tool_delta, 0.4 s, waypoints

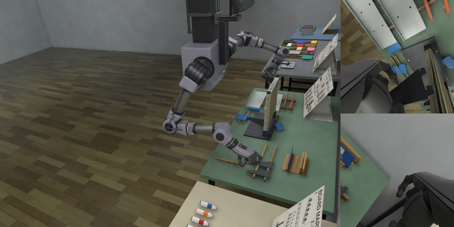R 315 936 1049, 17 96 -23, 89 -25 -38, 29, tips 15 16 109, 24 77 109, 5 44 74, -11 40 66, -27 37 60. L 656 820 1840, -49 24 -84, 30 -85 -43, 20, tips 15 -22 108, 23 -70 110, 5 -43 68, -12 -41 60, -27 -39 55. Base. Camera 1095, -5 49 87, 99 10 0

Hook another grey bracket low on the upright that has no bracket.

R510481570500500500499t500500500i500500501m500500500r500500500l500500500 L532430522498499501486t500497499i500504499m500500500r500500500l500500499 B500500500
